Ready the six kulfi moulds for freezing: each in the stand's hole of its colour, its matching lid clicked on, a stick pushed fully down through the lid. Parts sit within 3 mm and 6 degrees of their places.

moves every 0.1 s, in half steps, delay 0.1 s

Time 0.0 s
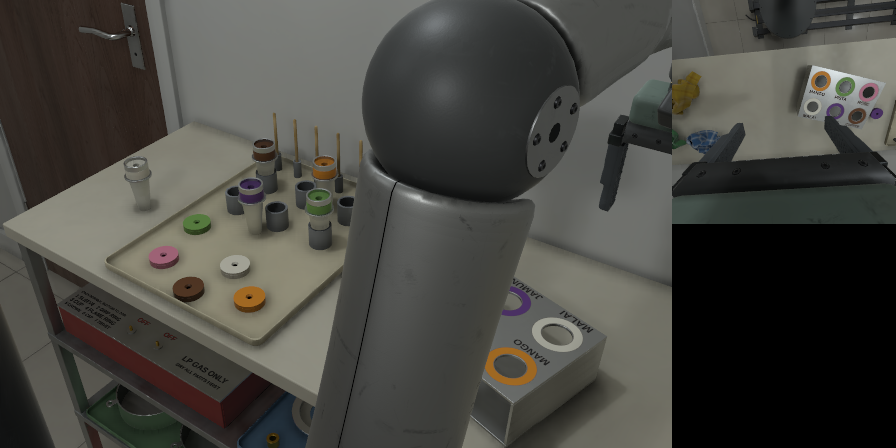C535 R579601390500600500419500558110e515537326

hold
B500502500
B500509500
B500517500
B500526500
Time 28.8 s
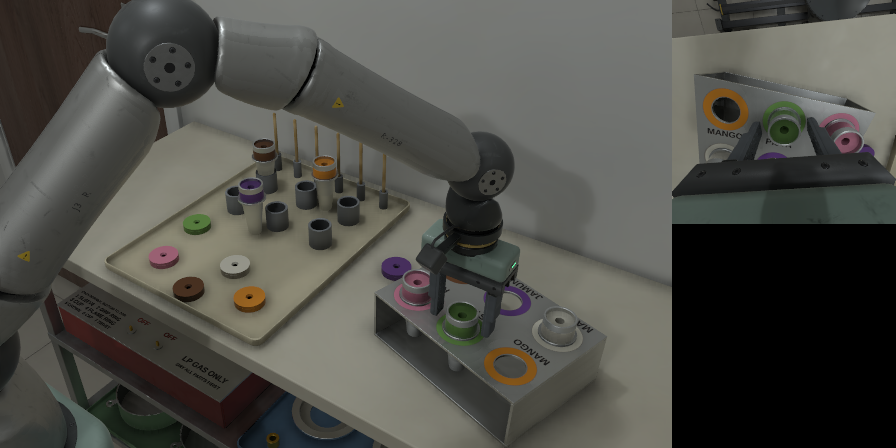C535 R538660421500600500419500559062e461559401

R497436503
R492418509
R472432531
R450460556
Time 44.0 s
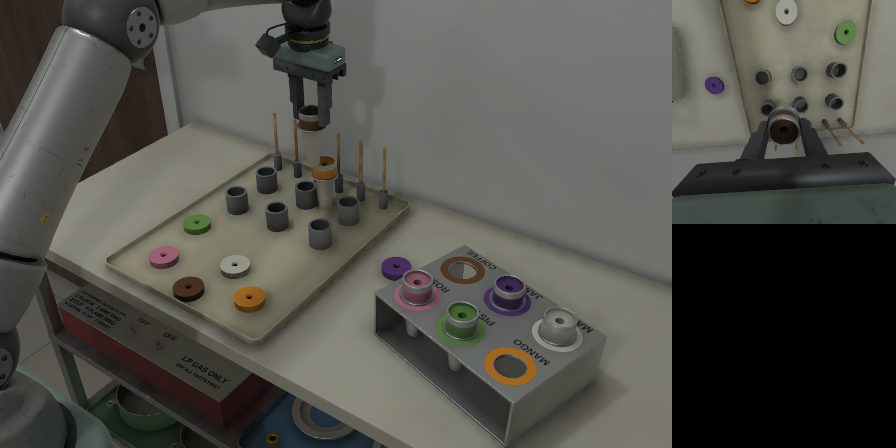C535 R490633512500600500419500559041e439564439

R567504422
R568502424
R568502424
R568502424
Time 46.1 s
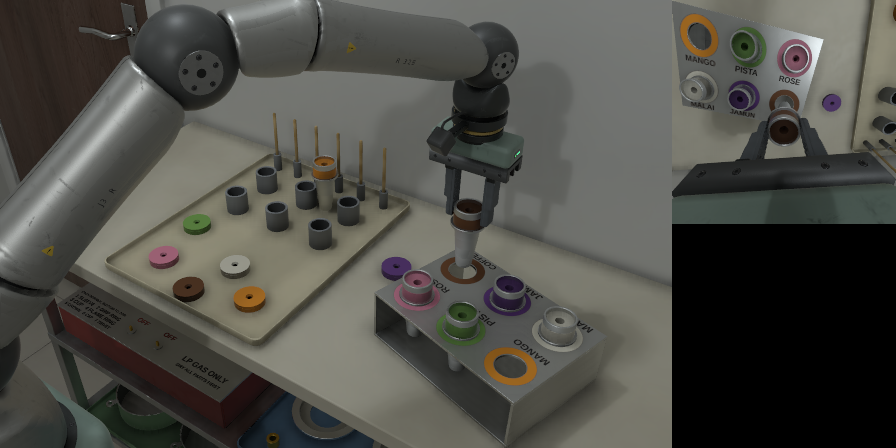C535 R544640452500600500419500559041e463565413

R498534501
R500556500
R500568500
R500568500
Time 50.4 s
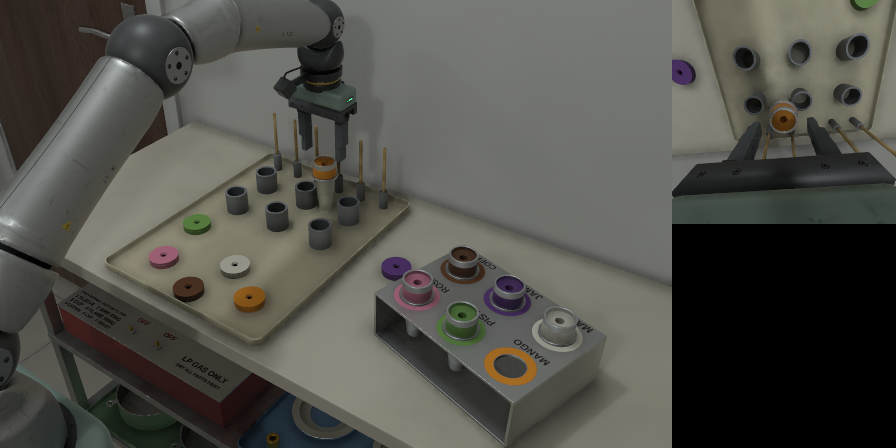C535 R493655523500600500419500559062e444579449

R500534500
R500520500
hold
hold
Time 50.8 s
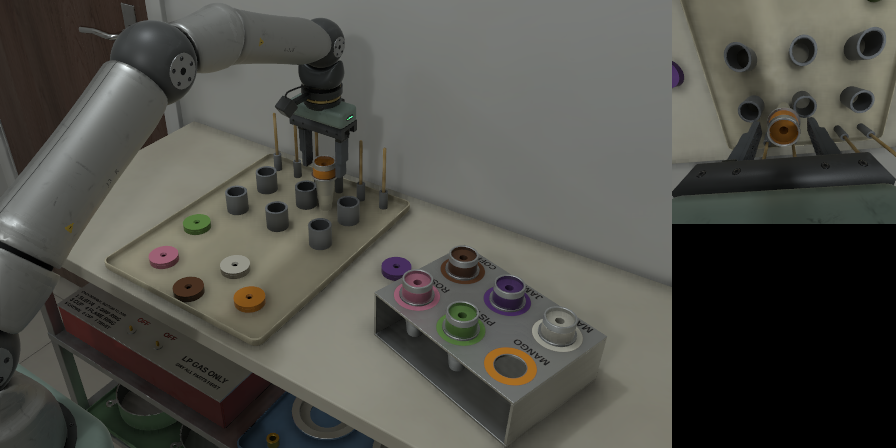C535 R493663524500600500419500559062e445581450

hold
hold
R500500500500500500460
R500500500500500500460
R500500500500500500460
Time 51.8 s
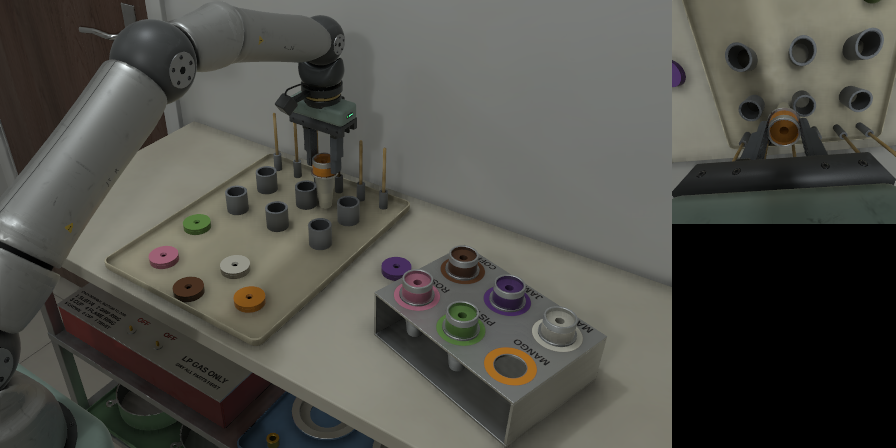C535 R493660524500600500419500559041e445581450

R508414483
R521424457
R534446432
R541468413
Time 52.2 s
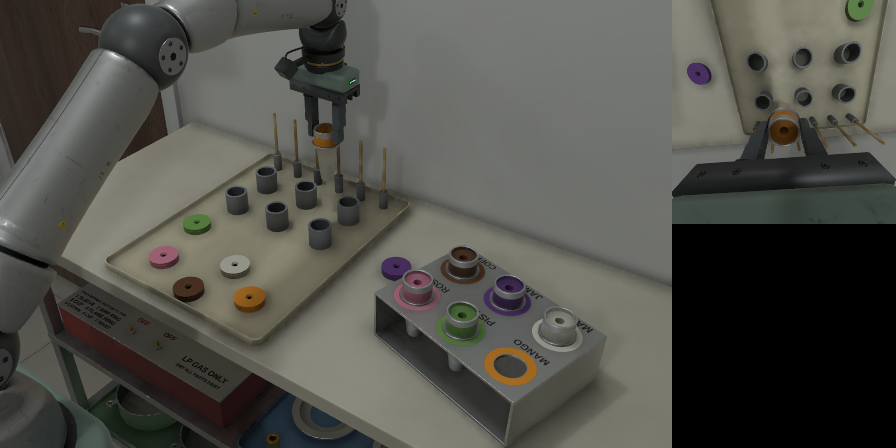C535 R495643519500600500419500559041e444574445

R544484406
R546488408
R546486408
R544486406
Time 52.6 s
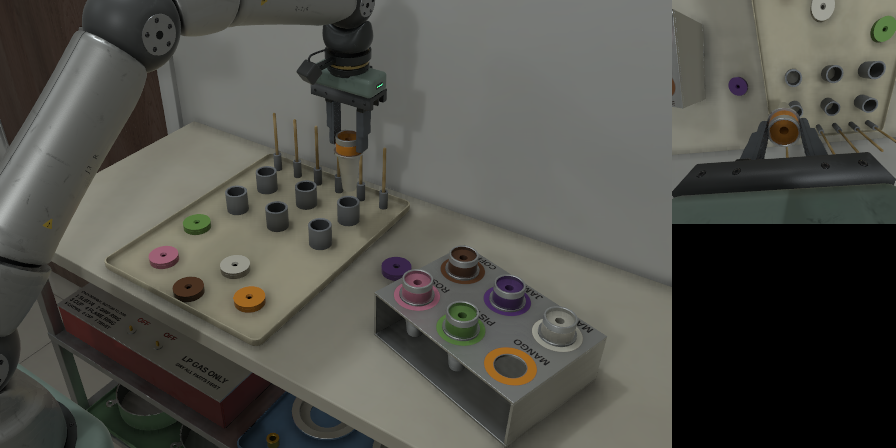C535 R505638499500600500419500559041e446563432

R546486406
R546486406
R546486406
R546486408
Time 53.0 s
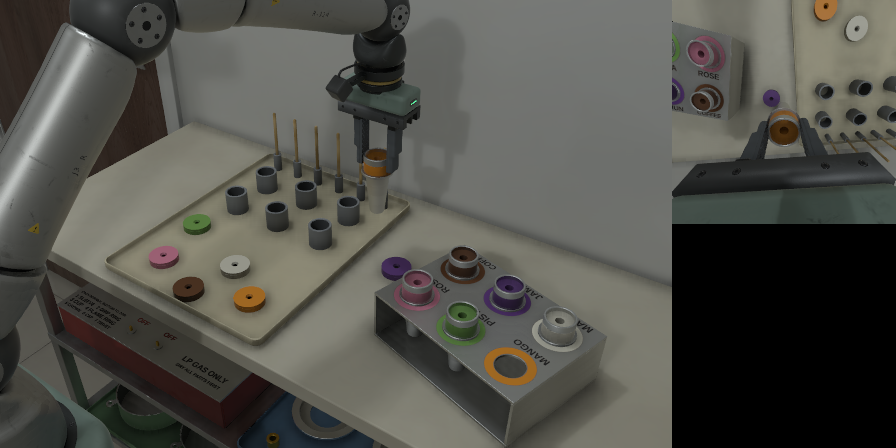C535 R515635478500600500419499559041e447557421

R546488408
R544488406
R544488406
R546492406
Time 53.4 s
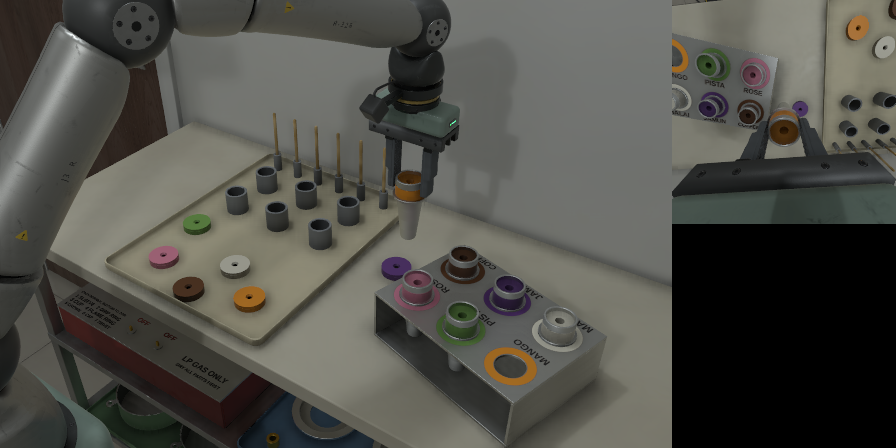C535 R525632457500600500419499559041e449554412

R547496405
R546496406
R544496406
R546496408
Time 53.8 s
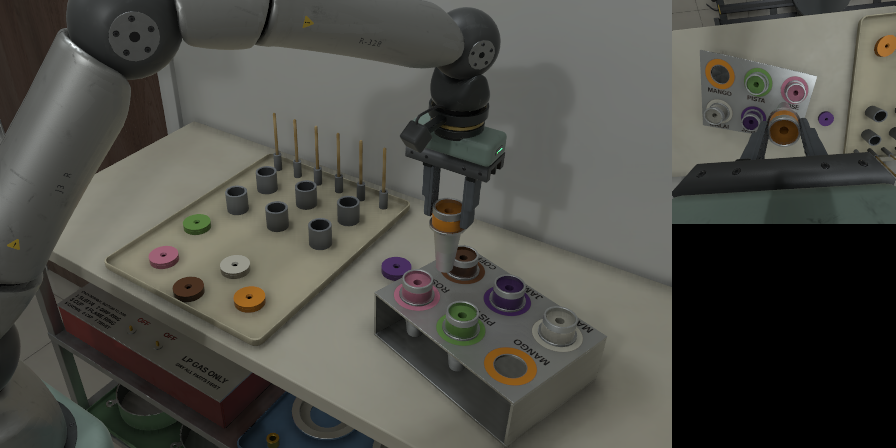C535 R536631436499600500419499559041e453553404

R546500408
R546506406
R540516416
R531536435
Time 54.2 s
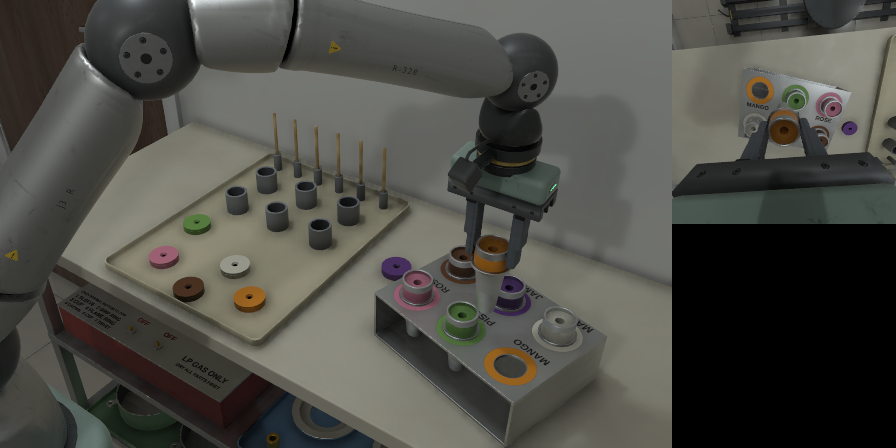C535 R546631415499600500419499559041e459556397

R521540458
R512532478
R504518491
R499508498499500498500
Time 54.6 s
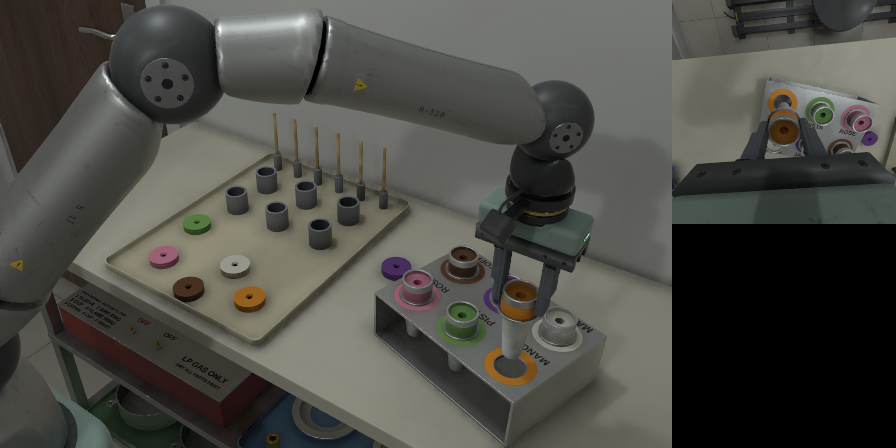C535 R551639404499600500419499559041e464559394

R500502500
hold
hold
R500510500
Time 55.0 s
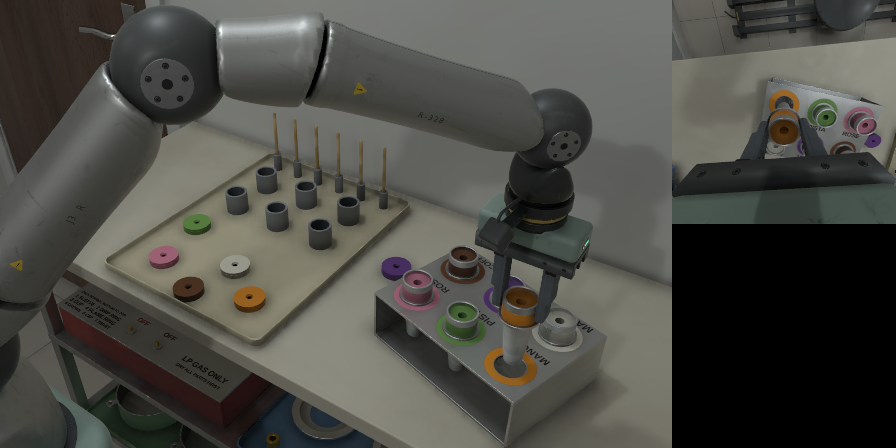C535 R551640404500600500419500559041e464559394

R500524500e505506509
R500546500
R500562500
R500568500
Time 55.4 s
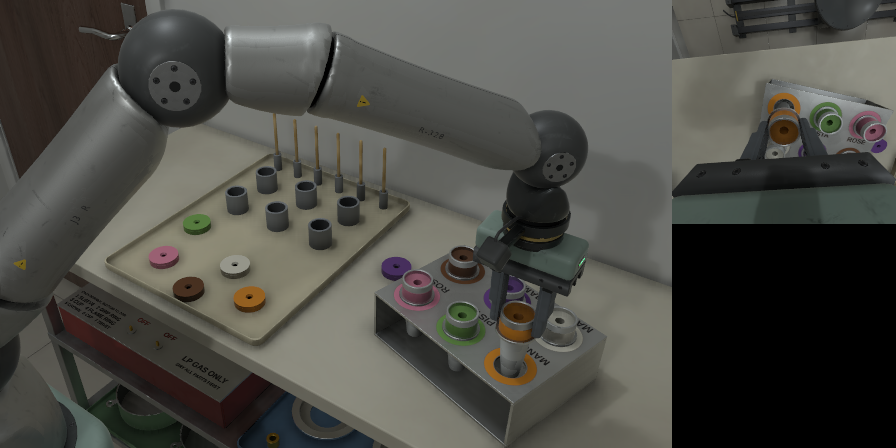C535 R551647404500600500419500559041e465560395

R500564500
R500546500
R500526500
R500512500
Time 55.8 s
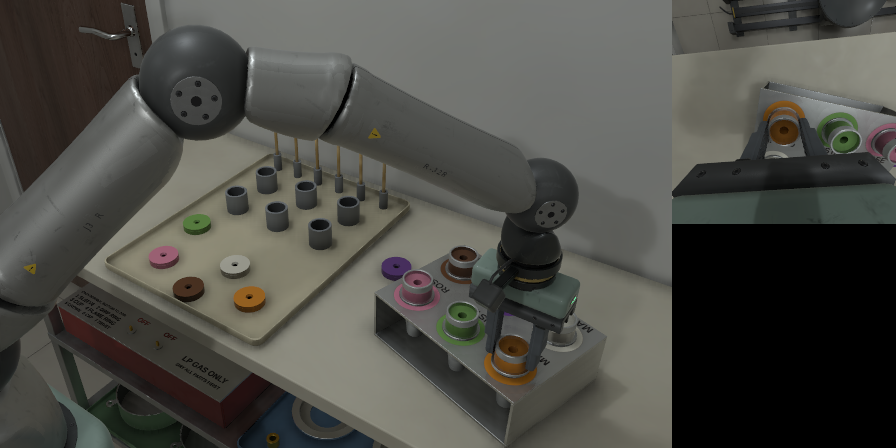C535 R551660404500600500419500559041e468564396

hold
hold
R500500500500500500525
R500496500
R500482500
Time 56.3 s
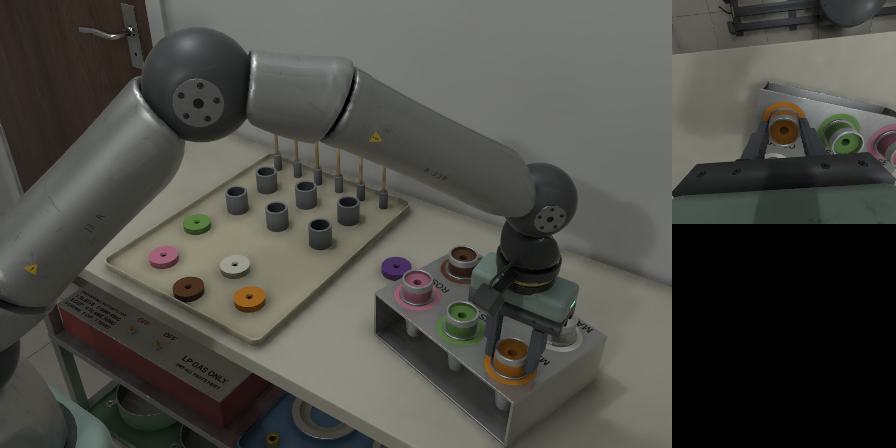C535 R551660404500600500419500559043e469564396

R500462500
R497432503
R488416508
R457438525
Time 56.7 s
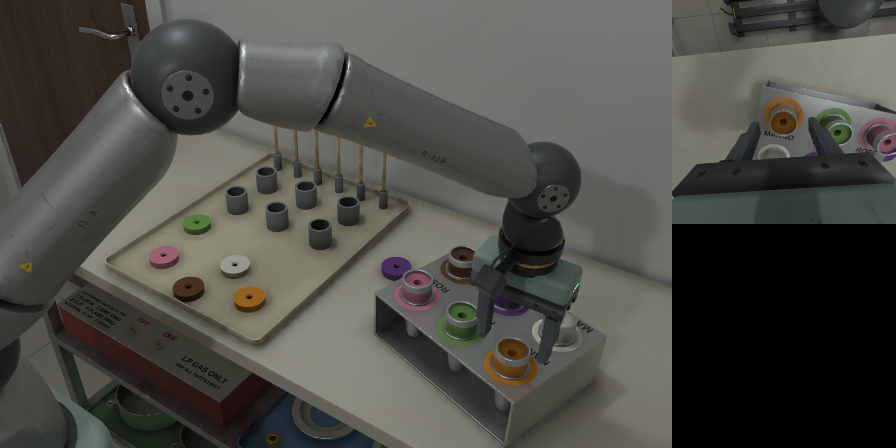C535 R551652404500600500419500559066e466562395

R430474545
R416506556
R414526554
R412532555
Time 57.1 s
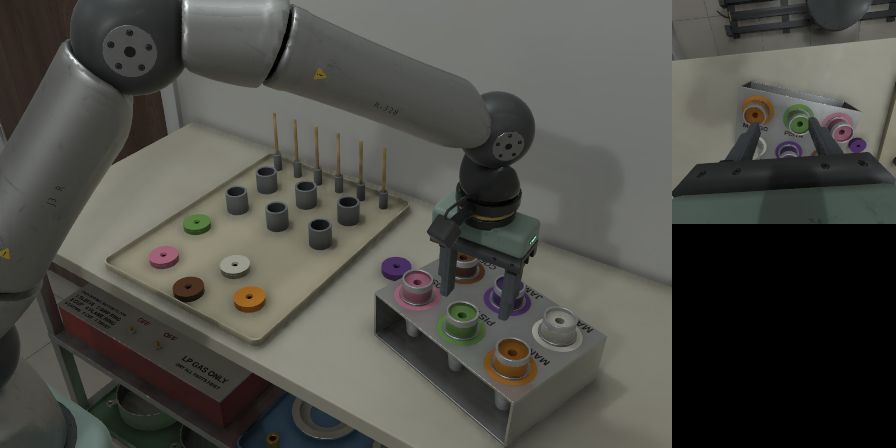C535 R537644413501600500419500559066e454552397

R412532555
R412532555
R414532554
R412532557
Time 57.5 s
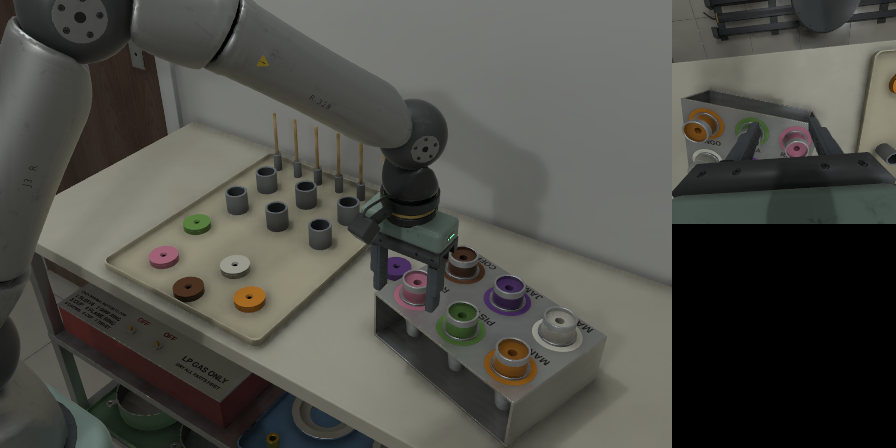C535 R518652425501600500419500559066e443546400

R414532556
R414532554
R414532554
R412532555
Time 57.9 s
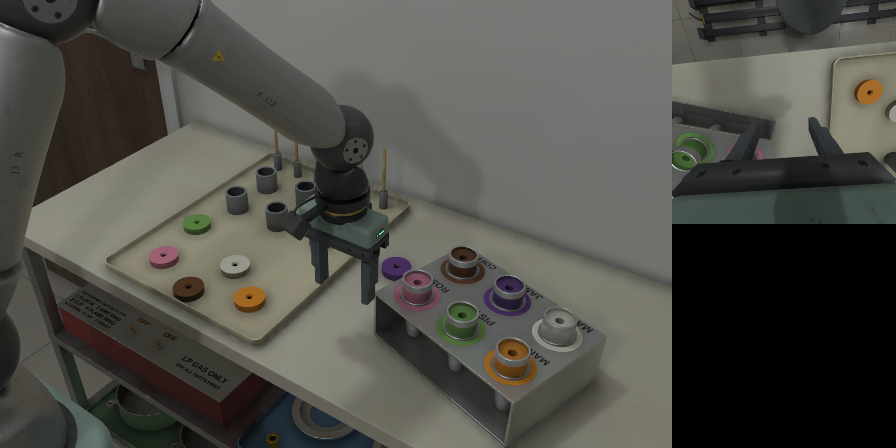C535 R498659437500600500419500559066e436544403

R414532554
R414532554
R416534554
R425536549
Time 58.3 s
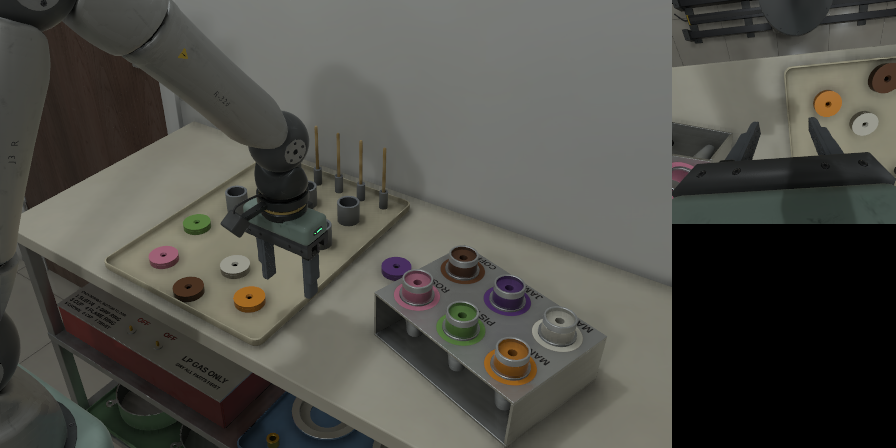C535 R478666449500600500419500559066e430543408

R440538538
R461532524
R479524512501500502500
R493512504
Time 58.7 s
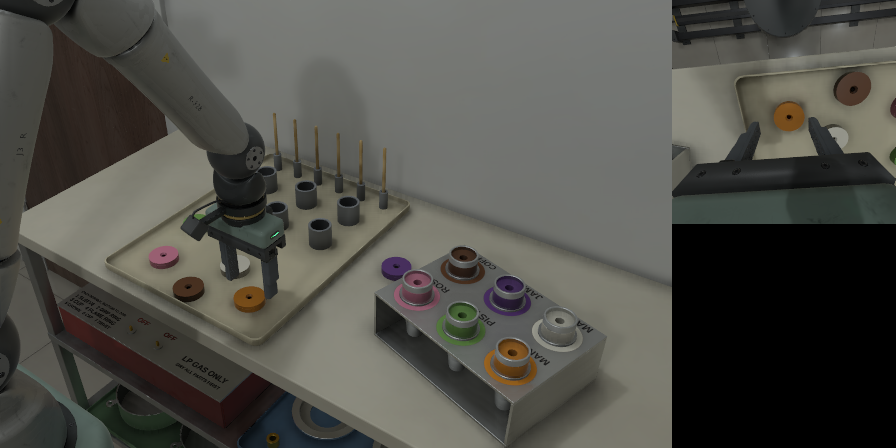C535 R465674458500600500419500559066e428545415

hold
R500500500
hold
R500502500
R500512500
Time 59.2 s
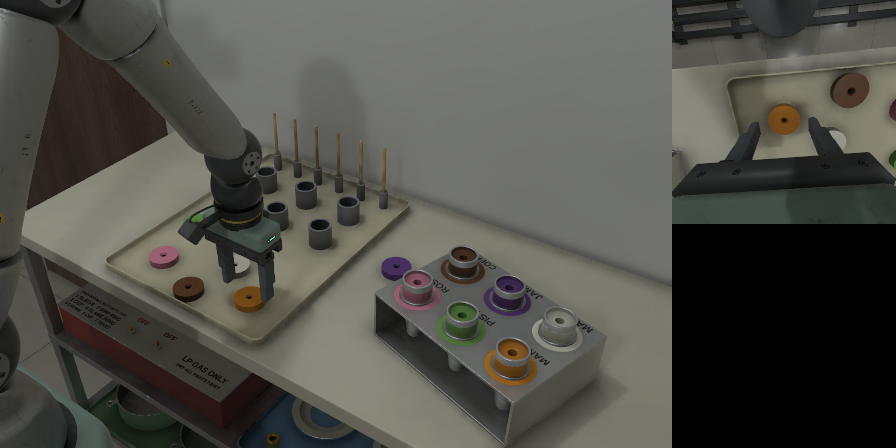C535 R464676458500600500419500559066e429545416

R501524502
R501530502
R498526501
R498516499
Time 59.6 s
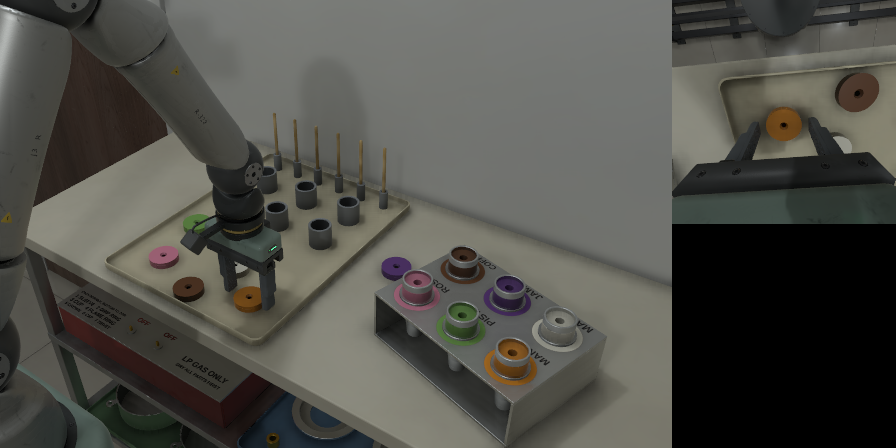C535 R464681458500600500419500559066e431547418

R500504500
hold
hold
R500500500500500500460
R500500500500500500460
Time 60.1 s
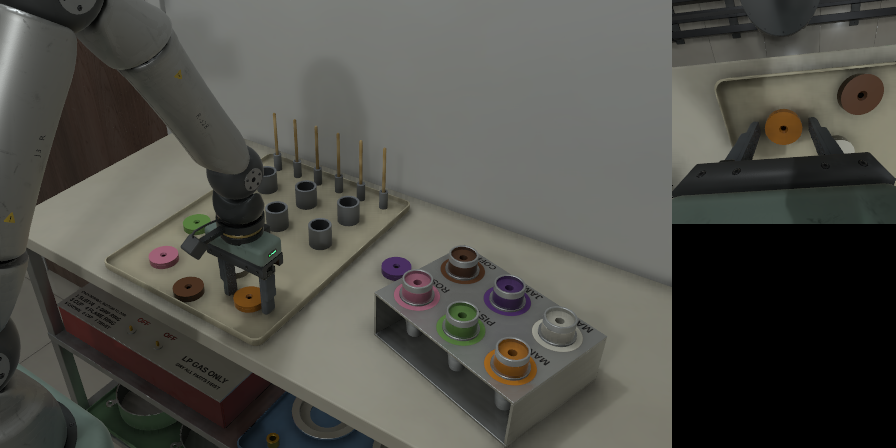C535 R464682458500600500419500559066e432548420

R500500500500500500460
R500500500500500500490
R500498500500500500490
R500484500500500500490
R502464499
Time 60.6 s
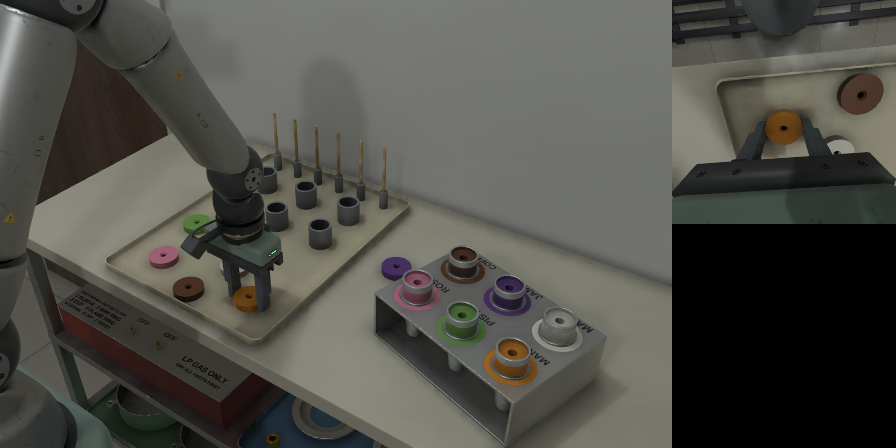C535 R464682458500600500419500559048e432548419

R505438496
R514420490
R540426474
R567446458
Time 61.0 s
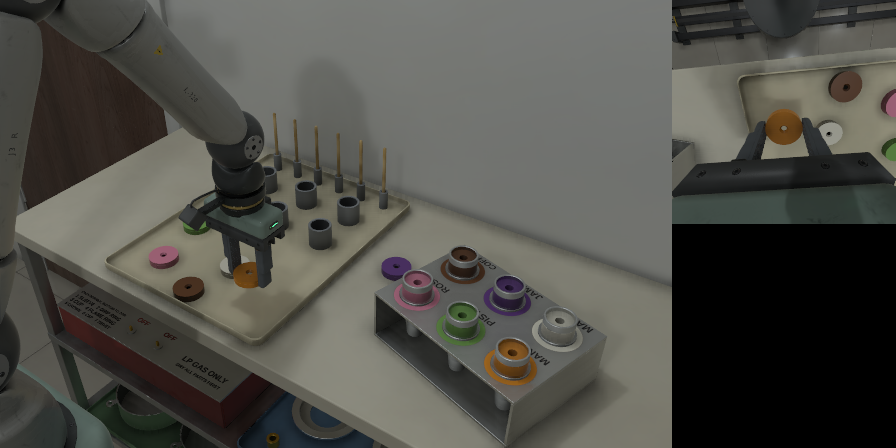C535 R466667457500600501419500559048e426543412

R581466449
R584474446
R586476446
R586476446
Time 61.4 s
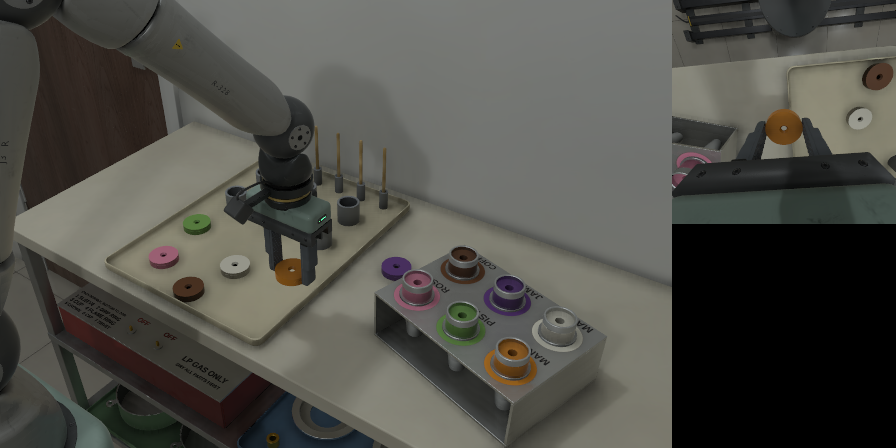C535 R484659445499600500419499559048e429542405

R586476446
R586476446
R586476446
R586478446
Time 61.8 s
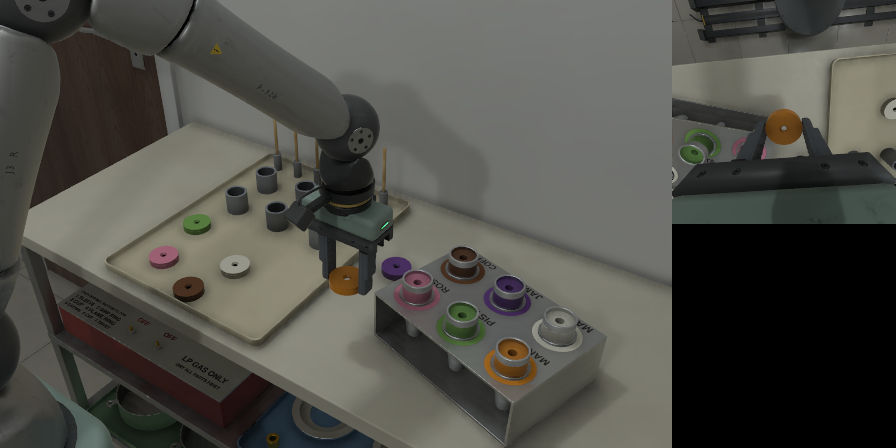C535 R504654433499600500419499559048e436543402

R586482446
R588486445
R588492445
R588494445
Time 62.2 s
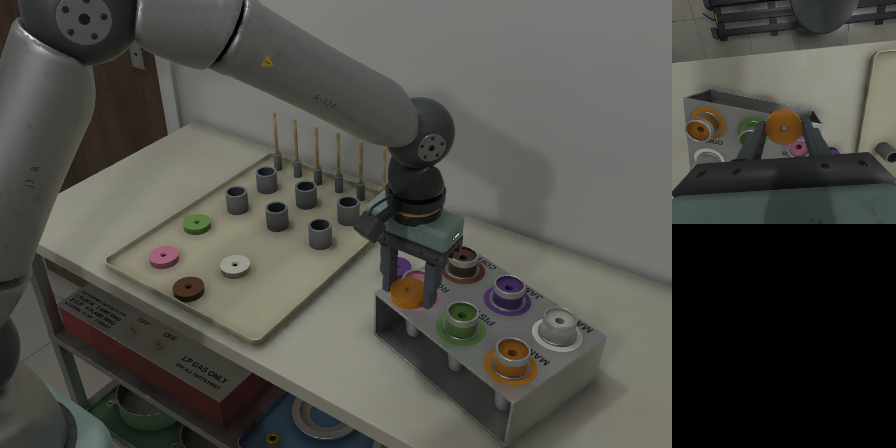C535 R523650421499600500419499559048e445548400

R588494445
R586496446
R578502452499500498500
R564510461
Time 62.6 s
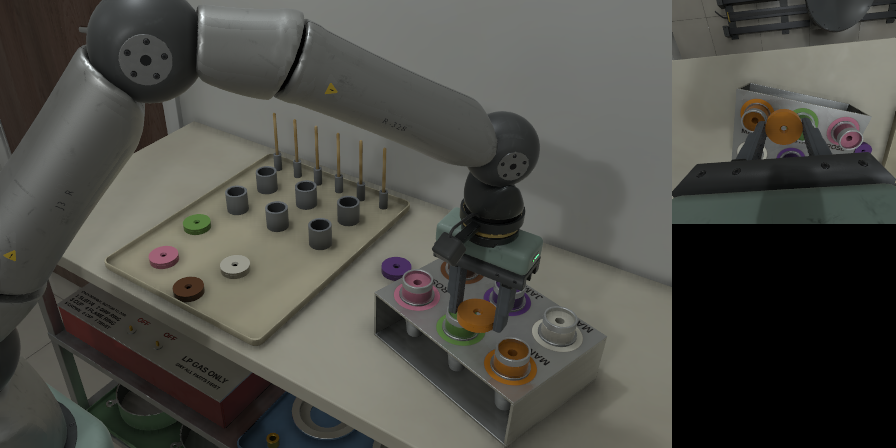C535 R543649409499600500419499559048e459555397

R540516474
R523516487
R509508495
hold
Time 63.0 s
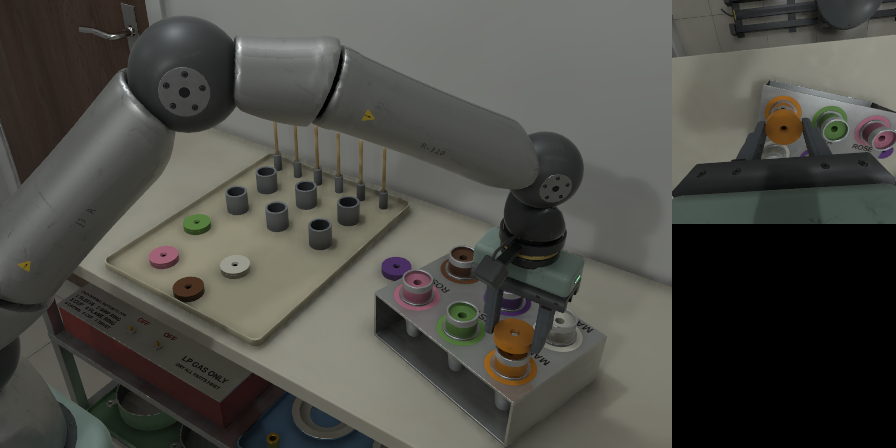C535 R551652404500600500419500559048e466562396

R500500500
hold
hold
R500508500
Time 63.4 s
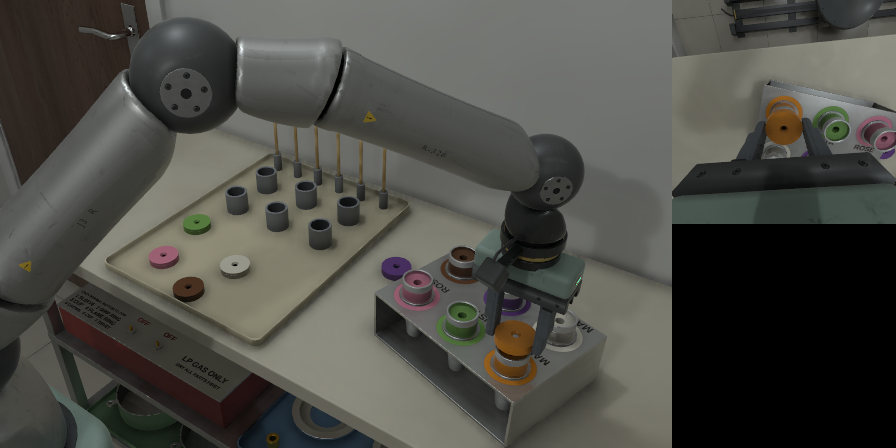C535 R551652404500600500419500559048e467562396

R500516500
R501522502
R498524501
R498526501
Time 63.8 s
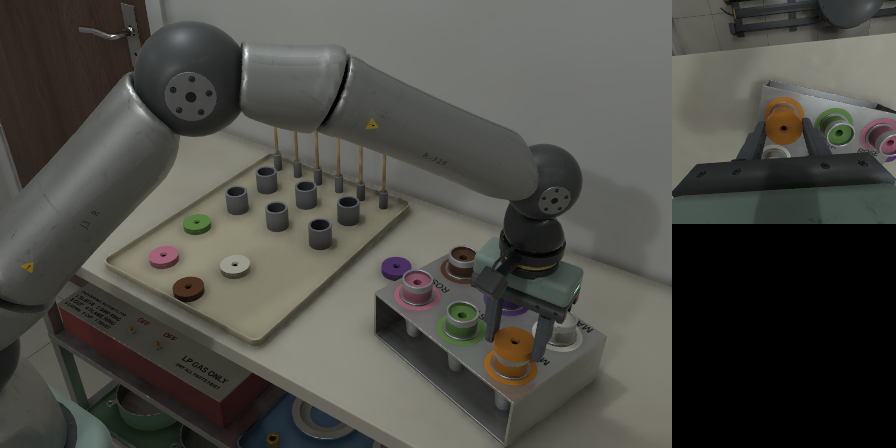C535 R551656404500600500419500559048e468563396

R500526500
R500524500
R500522500
R500514500
R500506500
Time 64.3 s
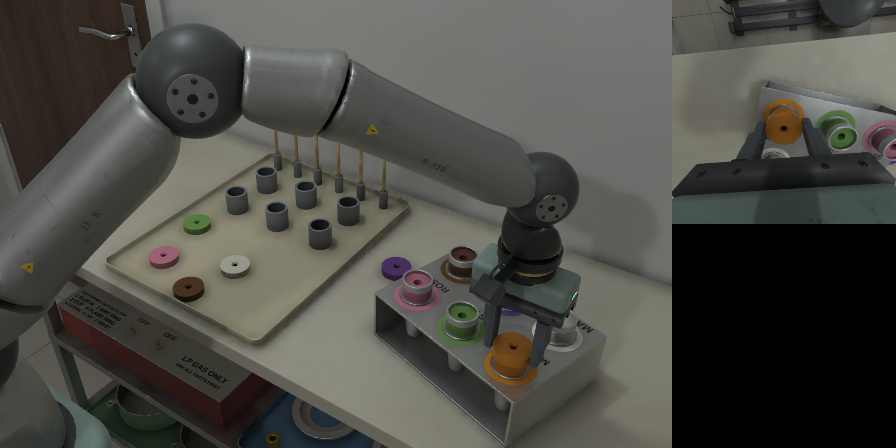C535 R551657404500600500419500559048e468564396

R500504500
hold
hold
R500502500498500501518
R500498500
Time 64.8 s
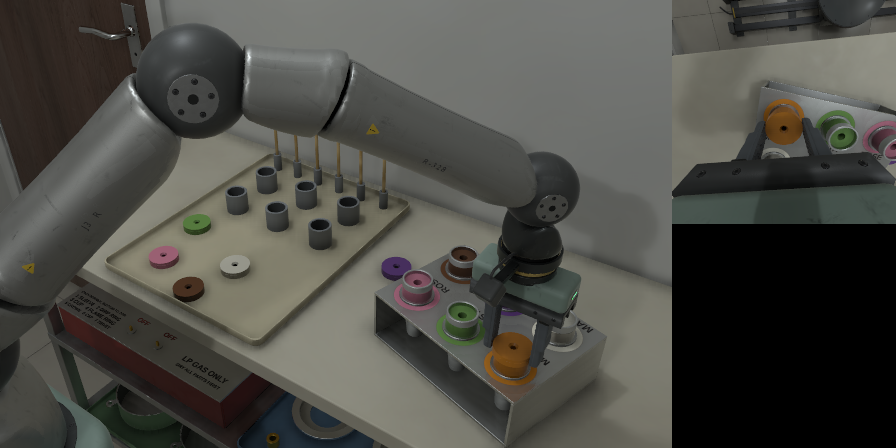C535 R551657404500600500419500559048e468564396

R500484500
R500464500
R493436504
R479422512
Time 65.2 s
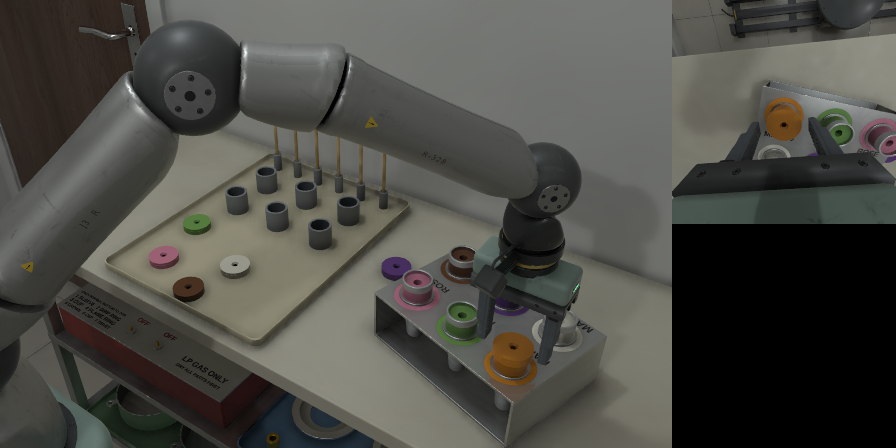C535 R551653404500600499419500559066e467563396

R448448528
R423486543
R411510551
R408522550
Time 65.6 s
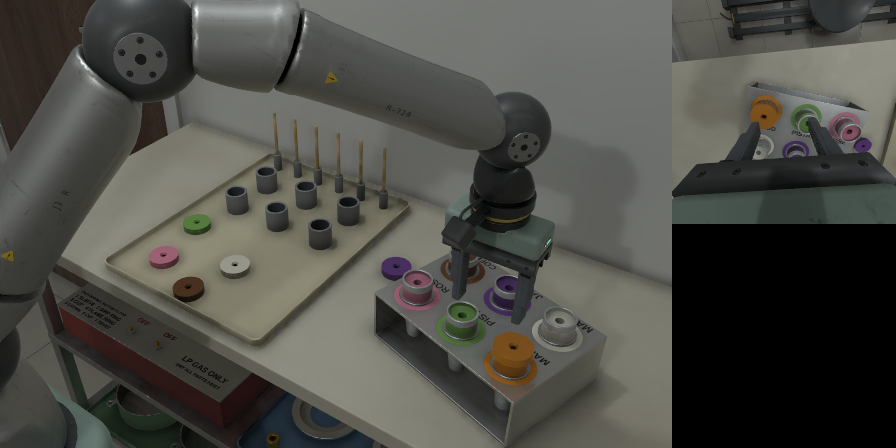C535 R540643410500600499419500559066e456554397

R410528549
R410528549
R410526549
R410526549
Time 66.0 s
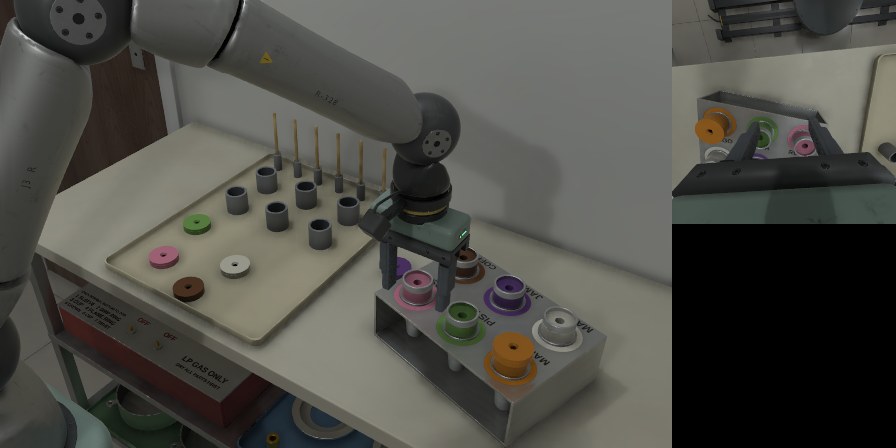C535 R520648421500600499419501559066e444546399

R410526549
R410526549
R411526551
R411526551
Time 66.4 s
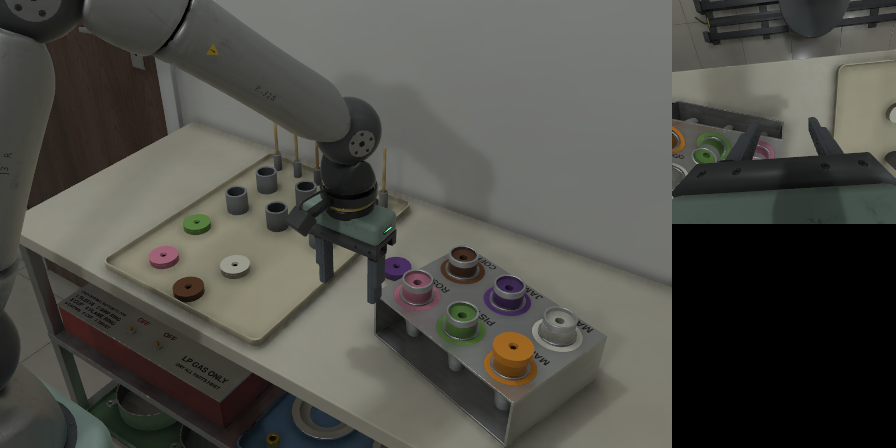C535 R500654432500600499419501559066e434542401

R410526549
R408526550
R408526550
R410526549
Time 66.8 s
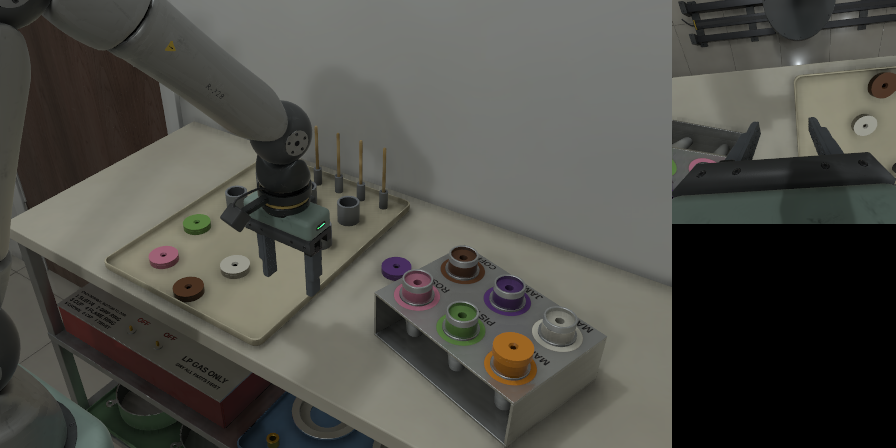C535 R479660443500600499419501559066e426540403

R411526551
R410526549
R410526549
R412528548
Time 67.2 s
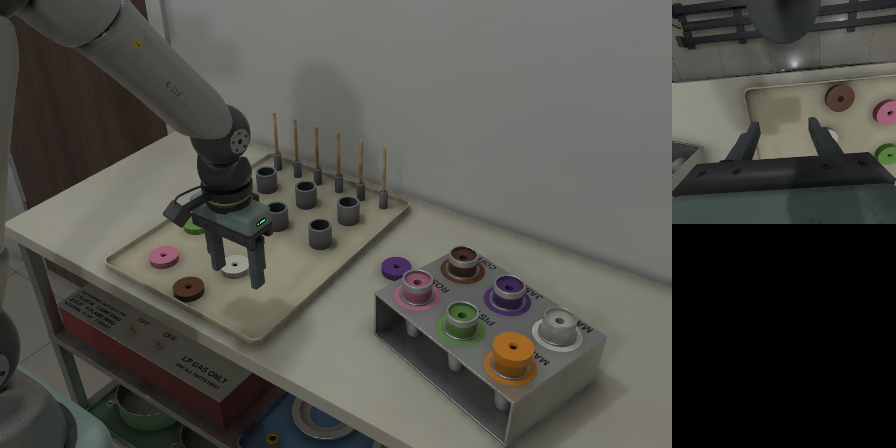C535 R459666454500600499419501559066e421540407

R423532543
R439532534
R461528522
R478522511
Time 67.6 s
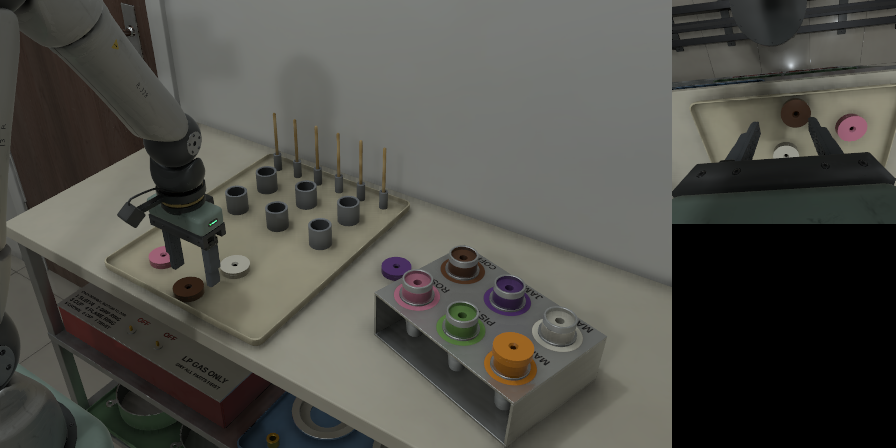C535 R442673463500600499419501559066e418542414

R491512505
hold
hold
hold
hold
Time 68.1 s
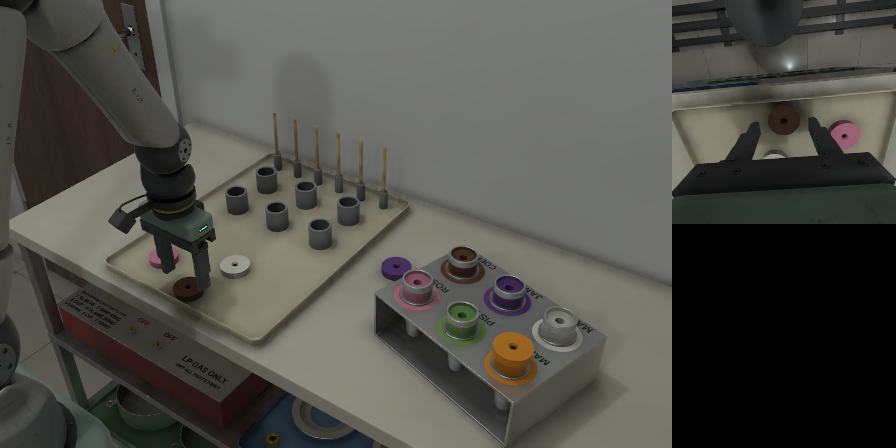C535 R439676465500600499419500559066e419543417

R502512499
R502526499
R500530500
R498526501
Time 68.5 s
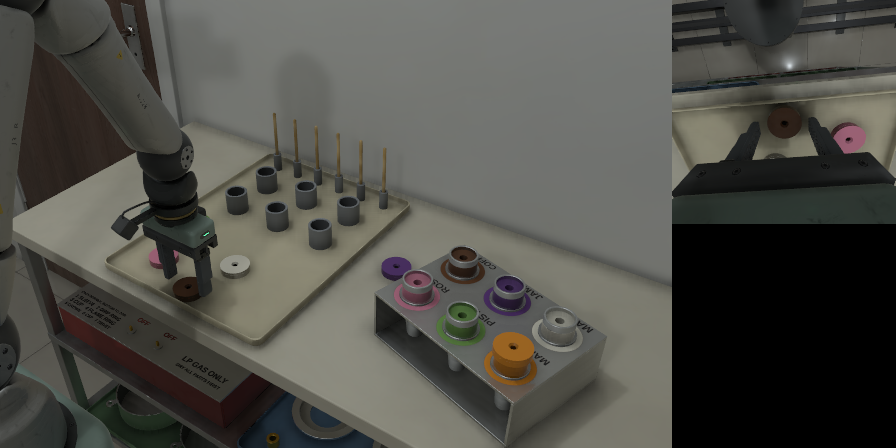C535 R439680465500600499419500559066e420544419

R500514500
hold
hold
R500500500
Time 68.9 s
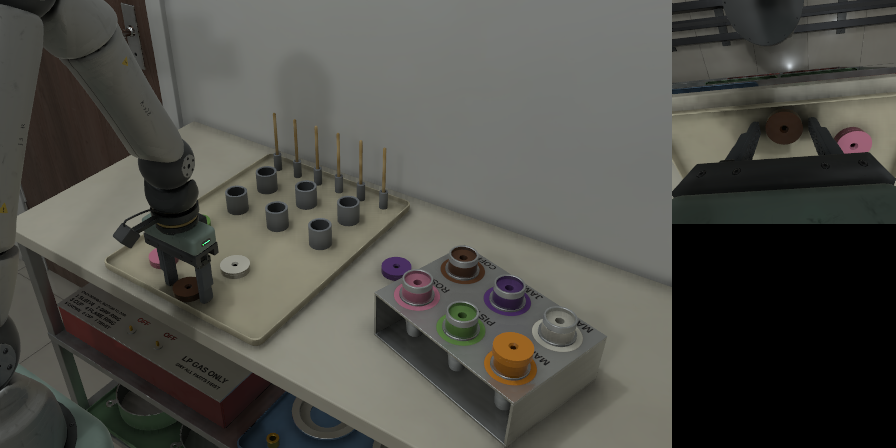C535 R439682465500600499419500559066e421546422

R500502500500502500460
R500500500500502500460
R500500500500500500460
R500500500500500500490
R500498500500500500490
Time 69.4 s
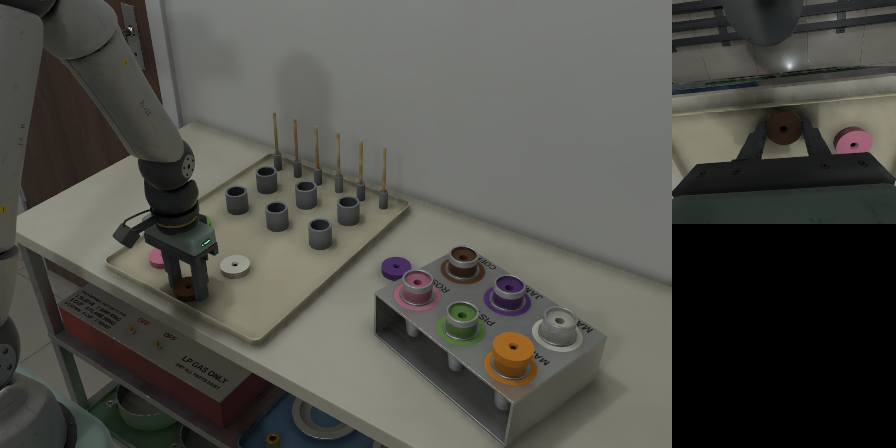C535 R439682465500600499419500559047e421546422

R500484500500500500490
R500464500
R506436498
R520418496
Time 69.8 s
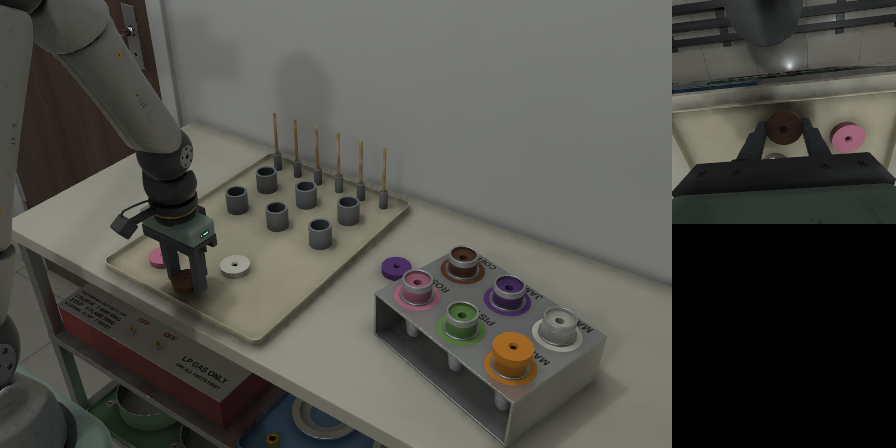C535 R439676465500600499419500559047e419544419

R550430494
R583456491
R601474488500500500500
R604480486
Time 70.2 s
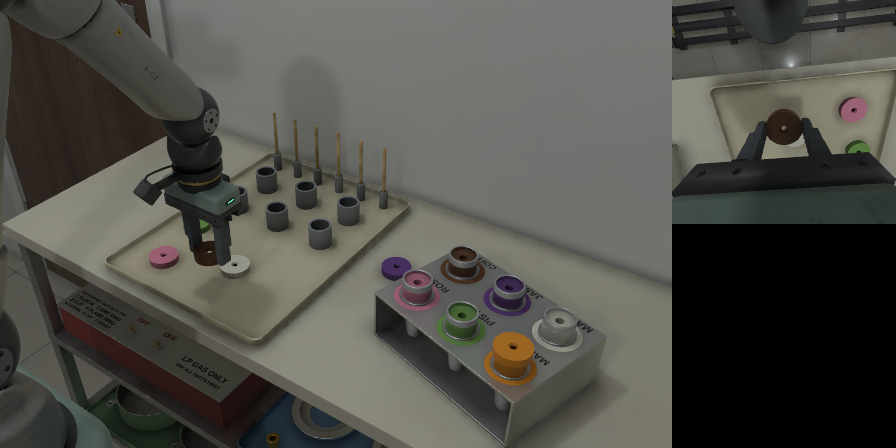C535 R453663463500600500419500559047e418540409

R602484487
R604484486
R604484485
R602482487
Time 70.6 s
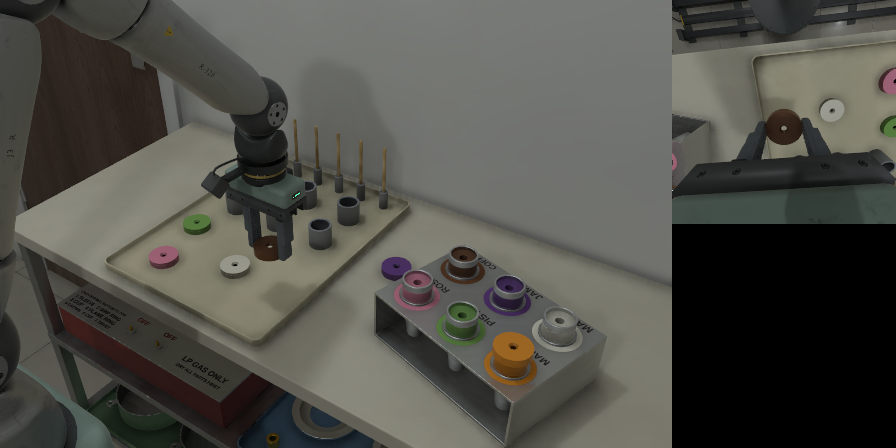C535 R476659460500600500419500559047e427543410

R604482486
R604484486
R602484487
R602484487
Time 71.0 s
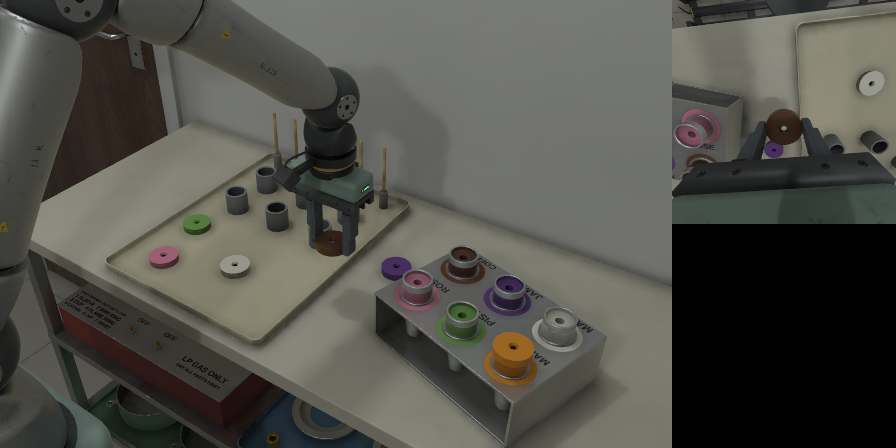C535 R499655457500600500419500559047e437547412

R604484486
R604484486
R602484485
R600484486
